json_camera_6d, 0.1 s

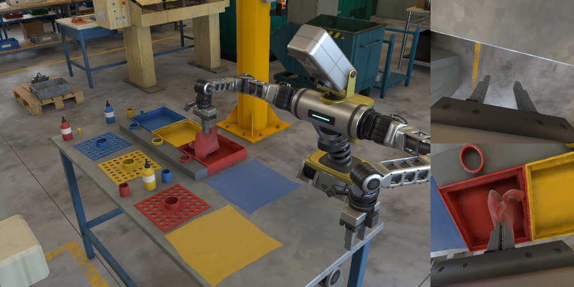R -44 -57 1764, 4 88 47, -64 -34 69, 3. L 387 268 1080, 4 88 48, 77 -33 55, 51. Base. Camera 904, -4 -88 -47
{"right": {"position": [-0.044, -0.057, 1.764], "rotation": [-0.768, 0.330, -0.548, -0.639, -0.344, 0.688], "gripper": 0.003}, "left": {"position": [0.387, 0.268, 1.080], "rotation": [-0.639, -0.344, 0.688, 0.768, -0.330, 0.549], "gripper": 0.051}, "base": [0.000, 0.000, 0.000]}

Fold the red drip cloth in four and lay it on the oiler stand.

{"right": {"position": [-0.033, -0.041, 1.762], "rotation": [-0.768, 0.330, -0.548, -0.639, -0.349, 0.686], "gripper": 0.005}, "left": {"position": [0.387, 0.268, 1.081], "rotation": [-0.639, -0.344, 0.688, 0.768, -0.330, 0.549], "gripper": 0.051}, "base": [0.000, 0.000, 0.000]}
